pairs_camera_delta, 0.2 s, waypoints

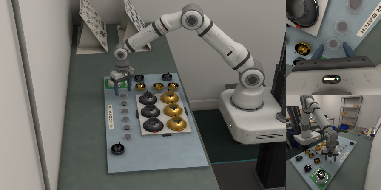R -100 -20 2082, 0 84 54, -80 33 -50, 66. Base. Camera 1166, 0 -84 -54

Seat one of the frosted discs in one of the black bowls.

position x=+0 y=+6 z=+5 rotation rx=+0.0 ry=+0.8 rz=+0.5 | base forward=+0 left=+0 turn_left=+0.0
